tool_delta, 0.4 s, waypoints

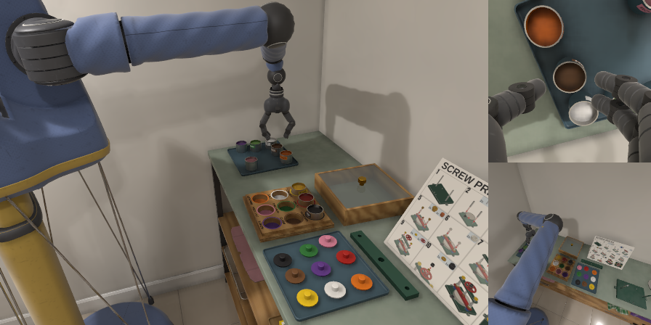R 109 642 1441, -1 100 -1, -100 -1 10, 57, tips 0 -40 176, 15 39 179, -15 39 178. Camera 749, -3 47 88, 100 6 0

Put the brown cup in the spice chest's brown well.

R496499557500499500501t500500500i500499500m500501500
